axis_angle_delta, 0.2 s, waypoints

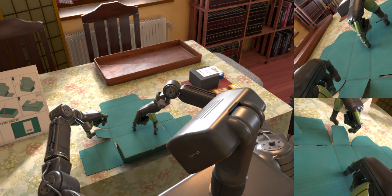R 550 -128 768, -17 19 -97, 76 65 0, 55, tips 17 -1 124, 15 95 126, 6 44 74, -10 41 66, -21 39 60. L 646 43 786, 5 -17 -98, -34 92 -17, 27, tips 16 -18 106, 16 -77 107, 6 -44 74, -10 -40 66, -21 -39 59. Base. Camera -176 300 1544, 69 -43 -58, -55 -83 -5

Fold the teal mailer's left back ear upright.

right position: -0.3 -0.1 -1.6; rotation: -0.53 0.82 0.23 1.9; gripper: 5.6; thumb: -0.5 0.2 0.0; index: 0.1 0.5 -0.1; middle: 0.0 0.0 -0.1; ring: 0.0 0.0 0.0; little: 0.0 0.0 0.0
left position: -0.3 -1.9 1.2; rotation: -1.00 0.04 0.00 5.1; gripper: 2.4; thumb: 0.6 -0.2 -0.2; index: 0.0 0.0 0.0; middle: 0.0 0.1 -0.1; ring: 0.0 0.0 0.0; little: 0.1 0.1 0.0
base: 0.0 0.0 0.0
